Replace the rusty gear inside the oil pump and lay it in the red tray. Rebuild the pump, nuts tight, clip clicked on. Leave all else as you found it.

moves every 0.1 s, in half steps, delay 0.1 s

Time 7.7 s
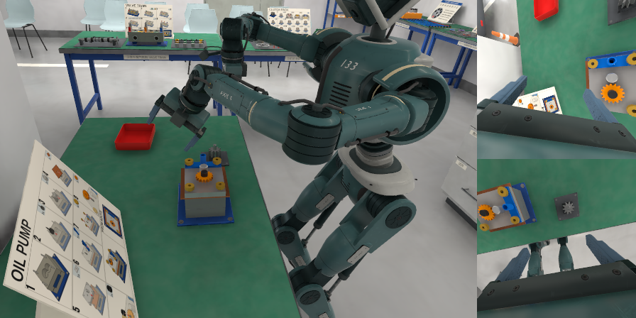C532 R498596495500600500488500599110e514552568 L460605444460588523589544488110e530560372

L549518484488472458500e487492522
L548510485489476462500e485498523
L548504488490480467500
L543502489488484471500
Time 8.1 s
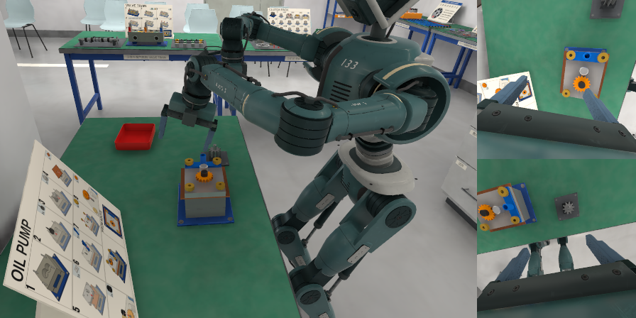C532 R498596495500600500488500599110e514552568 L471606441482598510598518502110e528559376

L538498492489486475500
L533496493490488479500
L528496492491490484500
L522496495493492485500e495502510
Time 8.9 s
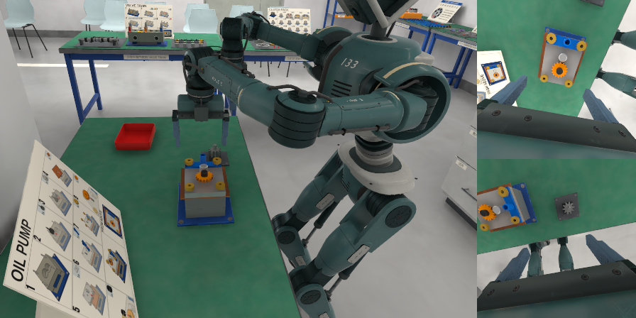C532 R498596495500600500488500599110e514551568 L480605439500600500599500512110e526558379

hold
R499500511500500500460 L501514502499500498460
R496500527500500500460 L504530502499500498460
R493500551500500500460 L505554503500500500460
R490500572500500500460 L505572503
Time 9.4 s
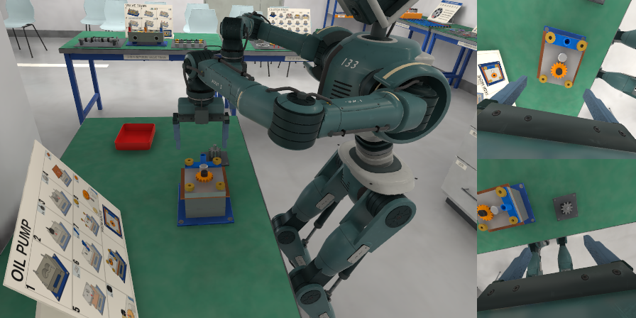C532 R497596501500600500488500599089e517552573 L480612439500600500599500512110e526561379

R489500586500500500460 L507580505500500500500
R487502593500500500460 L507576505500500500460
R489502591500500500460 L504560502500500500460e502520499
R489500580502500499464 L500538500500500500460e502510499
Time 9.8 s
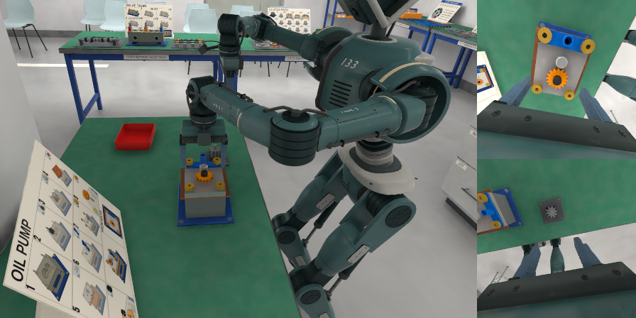C532 R495596518500600499488500599057e529556586 L481626440500600500599500512085e526568379

R491498557 L500518500500500500460
R494500536 L500506500500500500465
R499502517
hold
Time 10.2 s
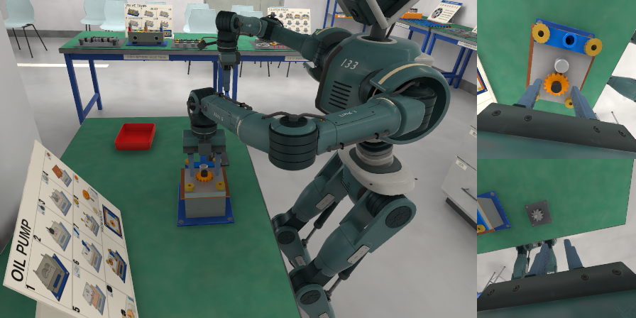C532 R494596529500600500488500599026e534557591 L481630440500600500599500512049e526569379

hold
hold
L500500500500500500464
hold
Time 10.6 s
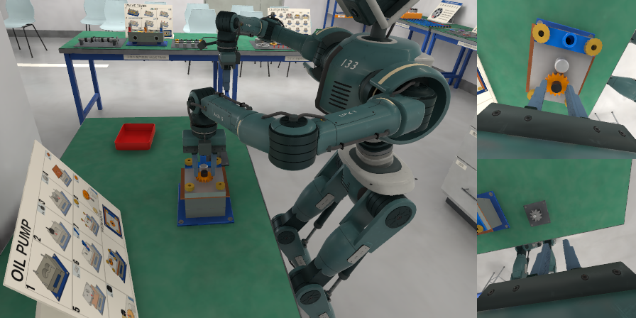C532 R494596530500600500488500599026e534557590 L481630440500600500599500512032e526569379

hold
hold
L500498500
L500490500
L501480502
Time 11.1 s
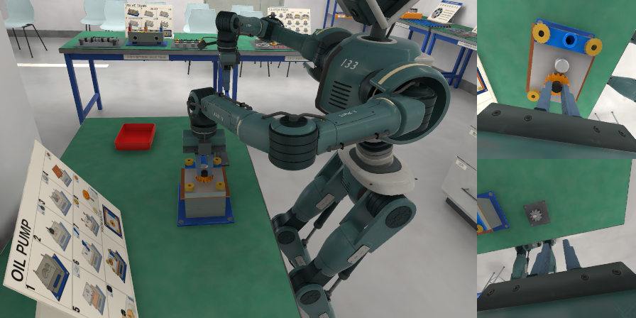C532 R494597530500600500488500599026e534557590 L481630440501600500599500512019e526569379

L501468502
L502472499
L505476488
L513482476
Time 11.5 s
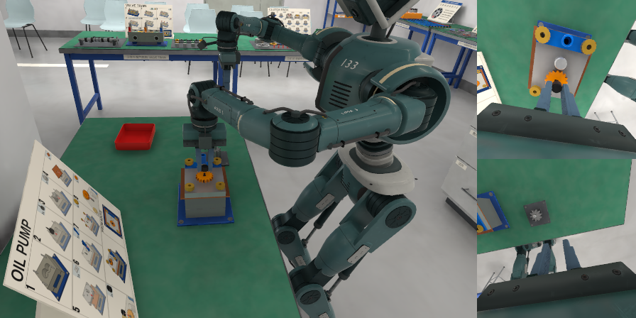C532 R494596530500600500488500599026e534557590 L482624439500600500599500512019e527566378

L525504455
L535530439
L541548428
L543554424
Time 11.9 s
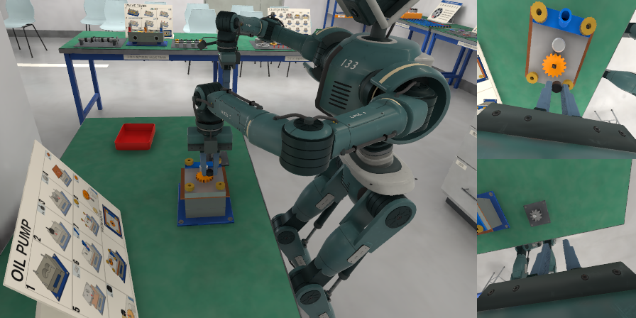C532 R494596530500600500488500599026e534557590 L487627429500600500599500512019e534569366

L543560427e554518443
L539568432e552516450
R500500500e501496502 L528580447
Re501494502 L518588466
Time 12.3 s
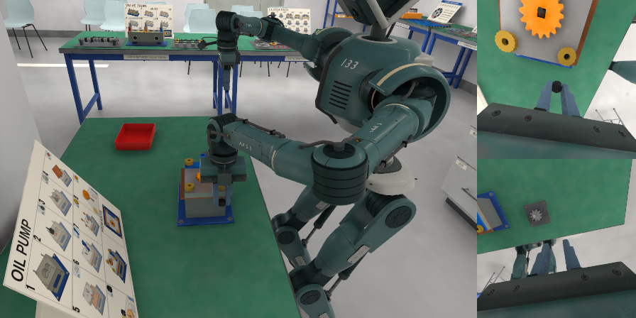C532 R494597530500600500488500599026e534557590 L496641413500600500599500512019e545573356

L508582482
L503568495
L500544500
L500526500
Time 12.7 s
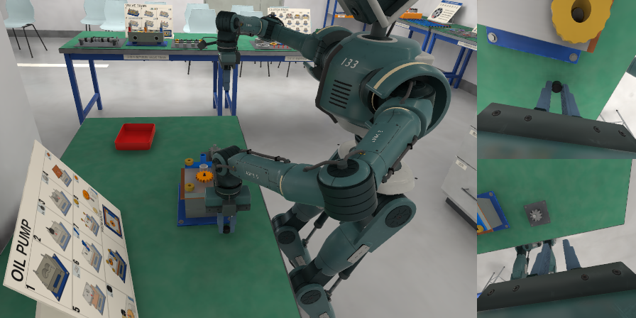C532 R494596530500600500488500599026e534557591 L498657410501600500599500512019e546579357

L500510500
hold
hold
L500504500500500500540
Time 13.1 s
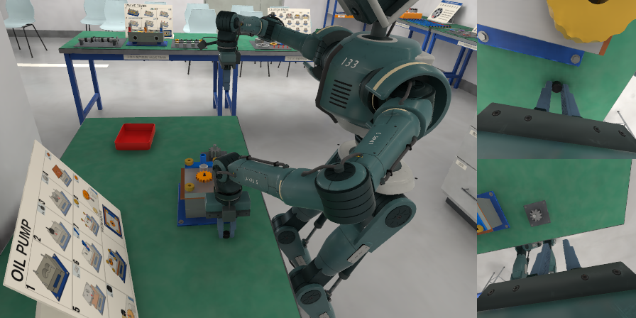C532 R494596530500600500488500599026e534557590 L498659410500600500599500512019e546580357

L500504500500500500540
L498502501500500500540
hold
L500498500
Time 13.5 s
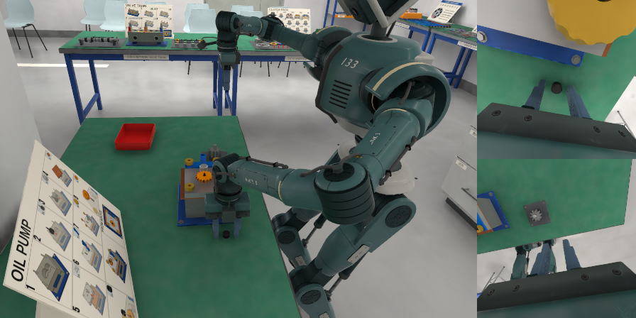C532 R494596530500600500488500599026e534557590 L498659410500600500599500512051e545580357

hold
hold
hold
L500492500
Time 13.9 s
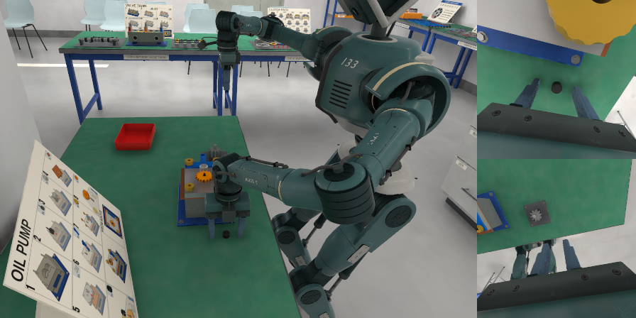C532 R494596530500600500488500599026e534557590 L498659410500600500599500512064e546580357

L502478499
L498458501
L495436510
L487422524
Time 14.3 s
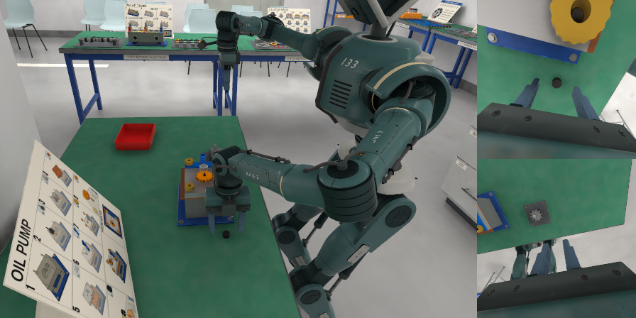C532 R494596529500600500488500599026e534557590 L497650411500600500599500512064e546577356

L478418539
L472420553
L467426560
L464428562
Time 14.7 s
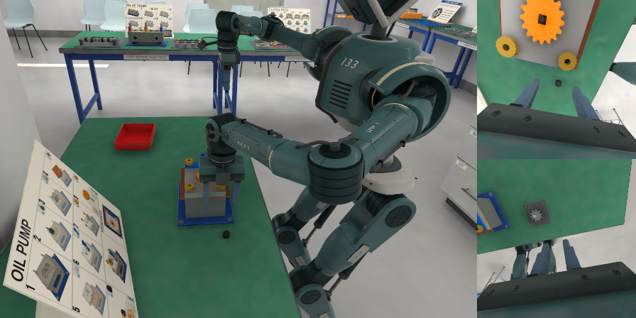C532 R494596530500600500488500599026e534557590 L492633421500600500599500512064e538571362

L464428562
L465436561e458466552
Re501500502 L467450560
L472476550
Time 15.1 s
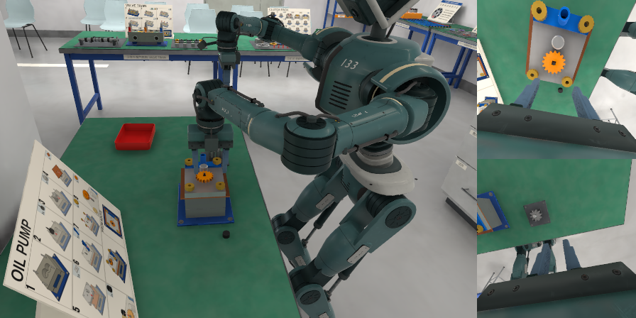C532 R494596530500600500488500599026e534557590 L484619435501600500599499512064e529564374

L480508535
L488542520
L494564508
L498564501
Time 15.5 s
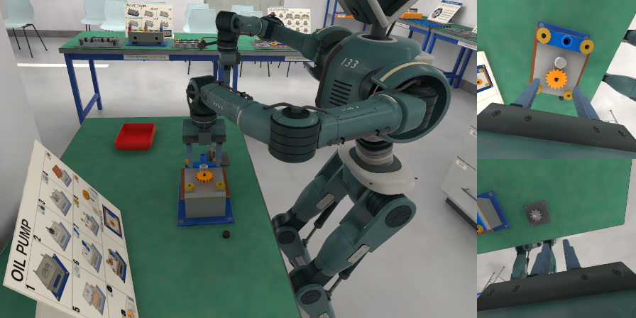C532 R494596530500600500488500599026e534557590 L481626440501600500599499512064e526567380

L499548498
L500526500
hold
hold
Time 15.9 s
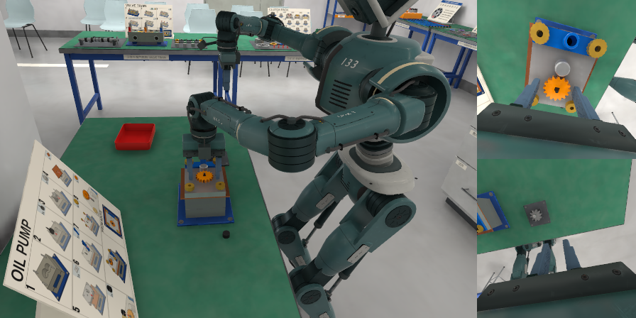C532 R494596530500600500488500599026e534557590 L481633440501600500599499512064e526571380

hold
hold
L500500500500500500460
L500500500500500500460
L500500500500500500460
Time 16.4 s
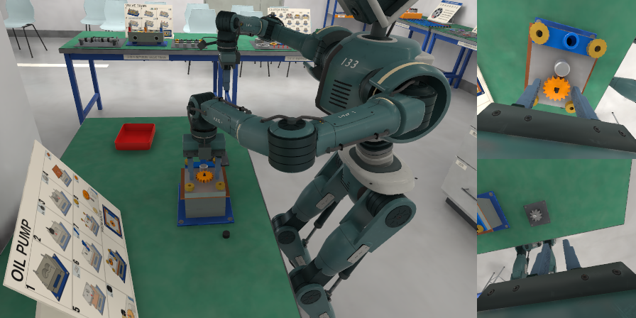C532 R494596530500600500488500599026e534557590 L481633440500600500599500512051e526571380

L500500500500500500460
L500500500500500500490
L500500500500500500490
L500498500500500500490
L500488500
L500474500
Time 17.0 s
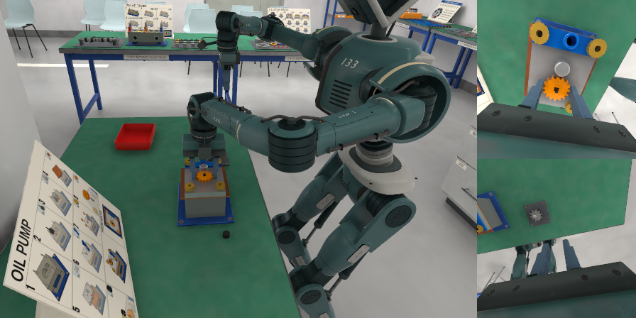C532 R494596530500600500488500599026e534557590 L481633440501600500599500512049e526570380

L500458500
L500450497
L500456487
L498472473
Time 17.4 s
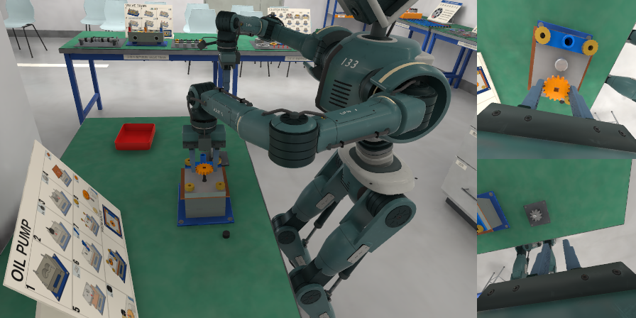C532 R494596530500600500488500599026e534557590 L481623439500600500599500512049e526566378

L497502450
L496528430
L495548420
L494556419e532518457
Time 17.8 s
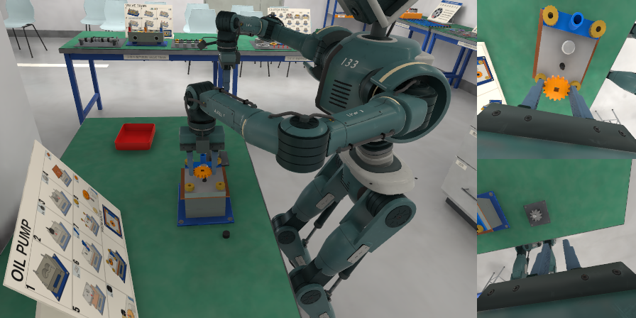C532 R494596530500600500488500599026e534557590 L480626428500600500599500512049e531569370

L493564421498500501500e530522464
L494570429e526528472
L497582447e518532484
L499590464e513538494
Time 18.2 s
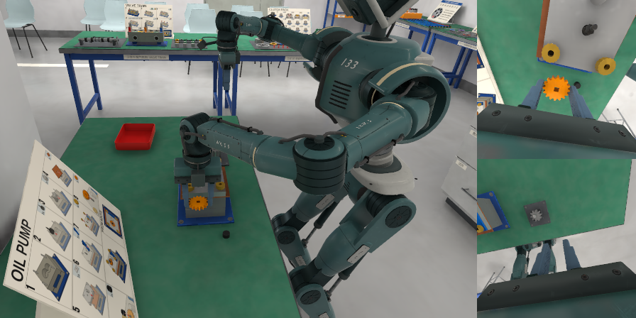C532 R494596529500600500488500599026e534557590 L479641411500600500599500512049e537575364

L499580483e505536503
L498562494e499526508
L500542500e498518507
L500524500e497508505
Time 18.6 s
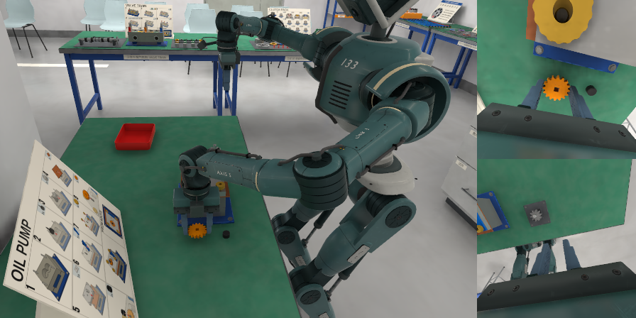C532 R494596530500600500488500599026e534557590 L479657408500600499599500512049e537581366

L500510500e501506502
Le498500501
hold
hold
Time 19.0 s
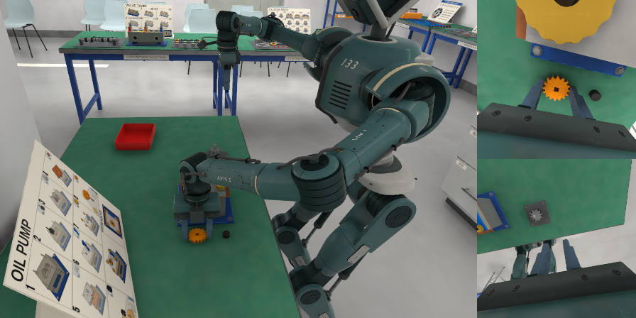C532 R494596530500600500488500599026e534557590 L479659408500600500599500512049e537581366

L500504500500500500510
L500504500500500500509
hold
hold
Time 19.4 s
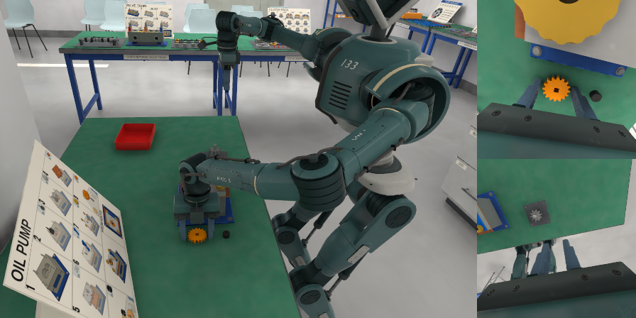C532 R494596530500600500488500599026e534557590 L479659408500600500599500512058e537581366

L502496499
L502484499
L500466500
L498438501500502500500
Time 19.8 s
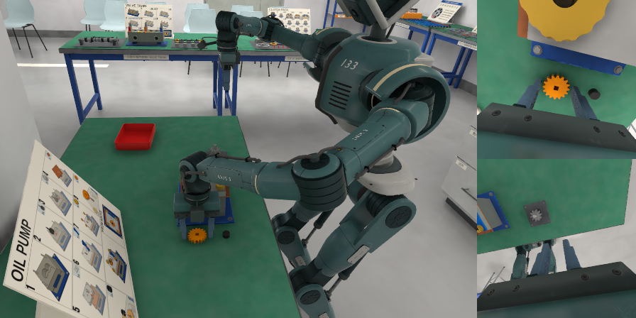C532 R494596530500600500488500599026e534557590 L479656408500600499599500512058e537580365

L501416504500508500500
L508412512500532500500
L515420524500560500500
L520440536499586498500
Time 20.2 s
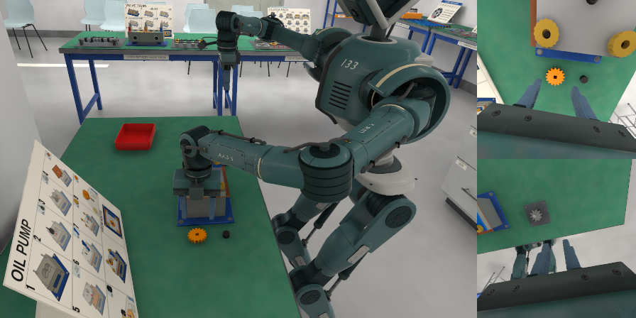C532 R494596530500600500488500599026e534557590 L480638411499600500599501488058e538572363

L524460540499602498500e491478508
L525474542499608498500e491478508
L525480542500610500500e492482506
L525482545500612500500
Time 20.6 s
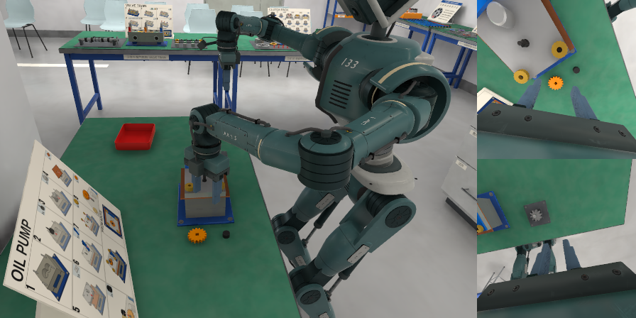C532 R494597530500600500488500599026e534557590 L486631419500600499561500421058e536568364

L526482543500612500500
L525484542500608500500
L522490539499602498500
L518508530499582498500e487498516
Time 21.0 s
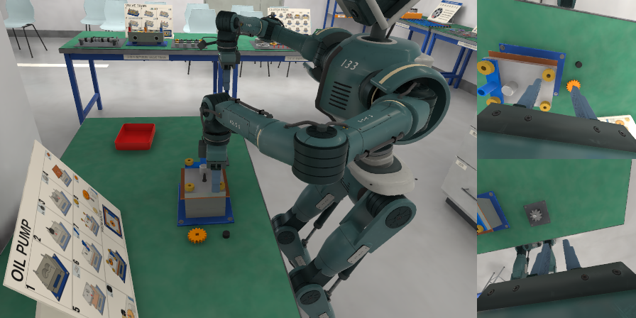C532 R494596530500600500488500599026e534557590 L491628429500600499477499403058e534567367

L513526521500558500500
L508534512500530500500
L504532505
L500518500500502500500
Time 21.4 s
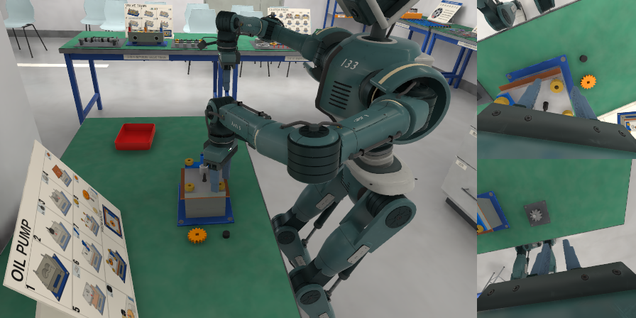C532 R494596530500600500488500599026e534557590 L493634431500600499458499409058e533569368

hold
hold
L500500500500498500460
L500500500500498500460
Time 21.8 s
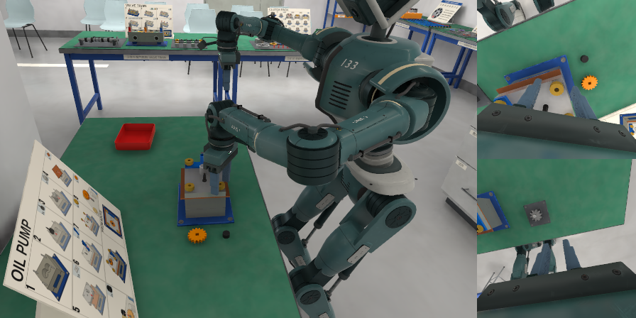C532 R494596530500600500488500599026e534557590 L493634431500600499459499409054e533570368

L500500500500500500460
L500500500500500500460
L500500500500500500460
hold
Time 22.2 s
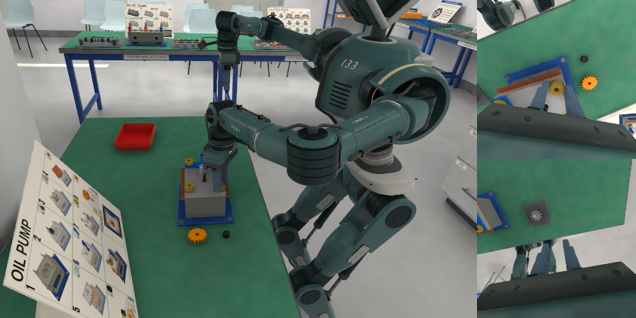C532 R494596530500600500488500599026e534557590 L493634431500600499459499409025e533570368

hold
hold
L500500500500492500500
L500500500503454500500
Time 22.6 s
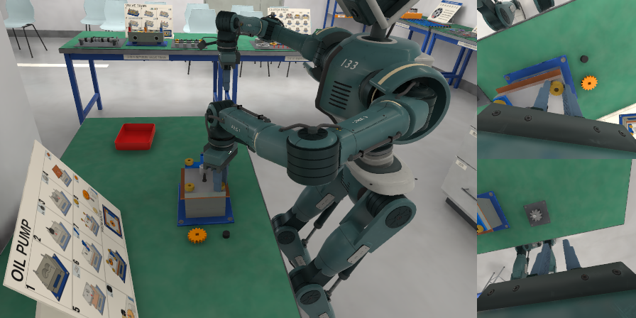C532 R494596530500600500488500599026e534557590 L493634431500600499460499408025e533570368

L500500500503412500500
L500500500502394499500e500500500
L500500500502390499500
L500500500500388500500
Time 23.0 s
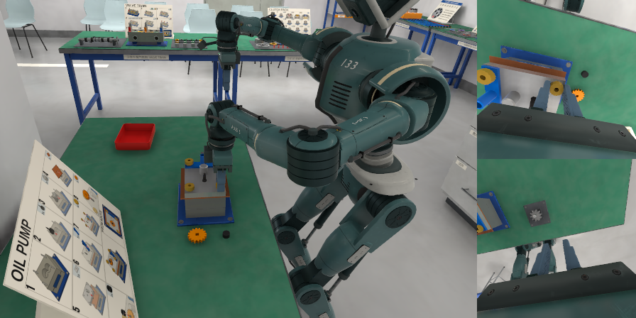C532 R494596530500600500488500599026e534557590 L493634431500600499531499405025e533570368

L500500500501388502500
L500500500501390502500
L500500500503390500500e502502499
L500500500503390500500
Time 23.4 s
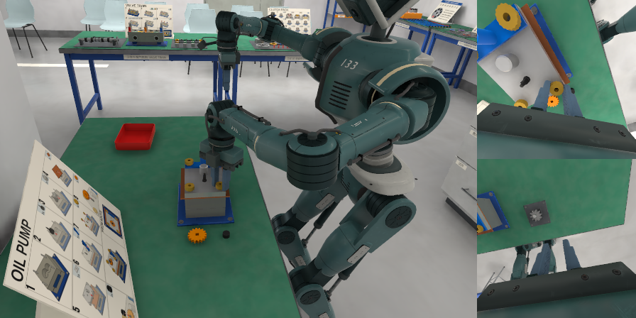C532 R494596530500600500488500599026e534557590 L493634431500600500595500469025e533572368

L500500500501388502500
L500500500500388500500
L500500500501388502500e502504499
L500500500501390502500
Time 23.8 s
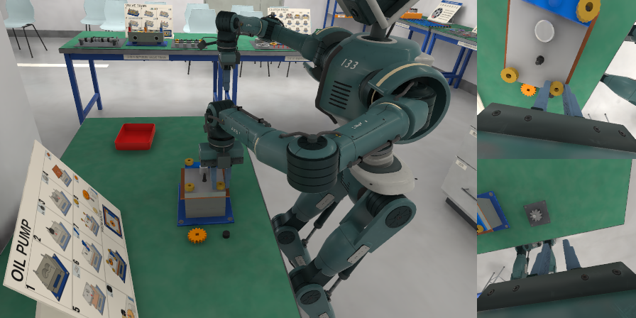C532 R494596530500600500488500599026e534557590 L493634431500600500592500540025e533573368

L500500500500390500500
L500500500500390500500
L500500500500390500500e502504499
L500500500501388502500
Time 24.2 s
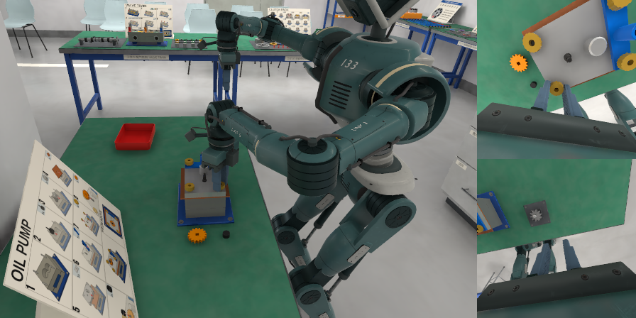C532 R494596530500600500488500599026e534557590 L493634431500600499522501598025e534575368

L500500500501388502500
L500500500503390500500
L500500500503390500500e502504499
L500500500503388500500
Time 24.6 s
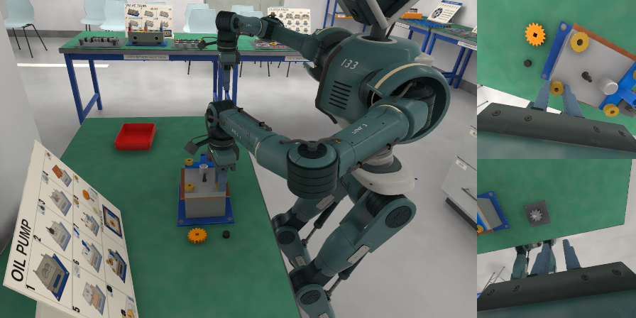C532 R494596530500600500488500599026e534557590 L493634431500600499443501582025e534576368

L500500500503388500500
L500500500503388500500
L498500501501398502500e501508502
L498500501501436502500
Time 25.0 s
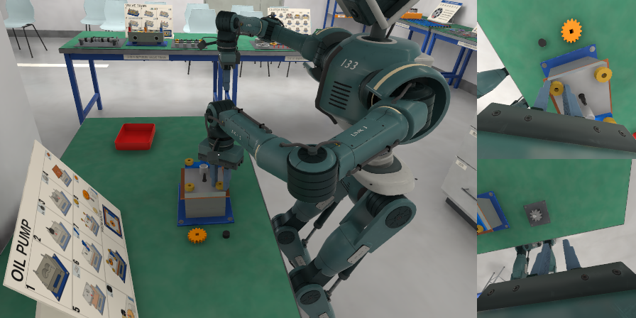C532 R494596530500600500488500599026e534557590 L493634431500600499403501525025e534579369

L498500501501476502500
hold
hold
L498500501501500502510
hold
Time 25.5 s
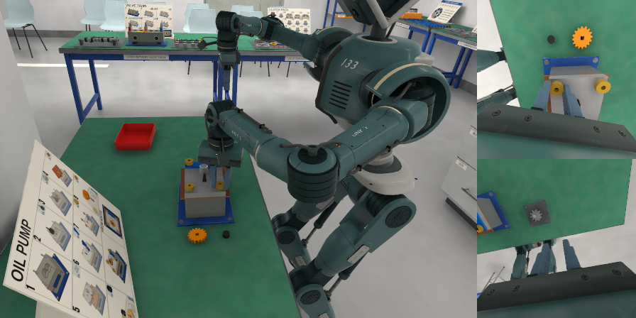C532 R494596530500600500488500599026e534557590 L493634431500600500401500515028e534579369

hold
hold
L502500499500526500500
L502500499500570500500
